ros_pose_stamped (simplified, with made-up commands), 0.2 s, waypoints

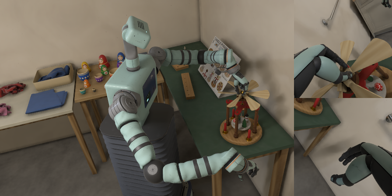R 574 -273 942, -1 0 -100, 72 70 0, 35, tips 12 15 104, 18 63 106, 4 63 105. L 525 130 1081, -2 -5 -100, -91 42 0, 4, tips 13 -27 104, 13 -51 105, 5 -37 56. Base. Camera 548 -1029 1897, -35 74 -57, 93 32 -16
right_pose: {position: {x: 0.5742, y: -0.2726, z: 0.9421}, orientation: {x: -0.390, y: -0.921, z: 0.000, w: 0.003}}
right_gripper: {position: 0.0355}
right_thumb: {thumb_x: 0.0125, thumb_y: 0.0150, thumb_z: 0.1043}
right_index: {index_x: 0.0183, index_y: 0.0631, index_z: 0.1057}
right_middle: {middle_x: 0.0038, middle_y: 0.0630, middle_z: 0.1051}
left_pose: {position: {x: 0.5248, y: 0.1305, z: 1.0810}, orientation: {x: 0.540, y: -0.841, z: 0.016, w: 0.023}}
left_gripper: {position: 0.0043}
left_thumb: {thumb_x: 0.0132, thumb_y: -0.0274, thumb_z: 0.1042}
left_index: {index_x: 0.0131, index_y: -0.0514, index_z: 0.1054}
left_middle: {middle_x: 0.0055, middle_y: -0.0373, middle_z: 0.0555}
base: {forward: 0.0000, left: 0.0000, turn_left: 0.000}

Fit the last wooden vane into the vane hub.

right_pose: {position: {x: 0.5744, y: -0.2730, z: 0.9419}, orientation: {x: -0.390, y: -0.921, z: 0.000, w: 0.002}}
right_gripper: {position: 0.0351}
right_thumb: {thumb_x: 0.0125, thumb_y: 0.0151, thumb_z: 0.1043}
right_index: {index_x: 0.0182, index_y: 0.0631, index_z: 0.1056}
right_middle: {middle_x: 0.0038, middle_y: 0.0631, middle_z: 0.1050}
left_pose: {position: {x: 0.5251, y: 0.1305, z: 1.0985}, orientation: {x: 0.540, y: -0.841, z: 0.016, w: 0.023}}
left_gripper: {position: 0.0055}
left_thumb: {thumb_x: 0.0132, thumb_y: -0.0259, thumb_z: 0.1042}
left_index: {index_x: 0.0131, index_y: -0.0533, index_z: 0.1054}
left_middle: {middle_x: 0.0055, middle_y: -0.0368, middle_z: 0.0575}
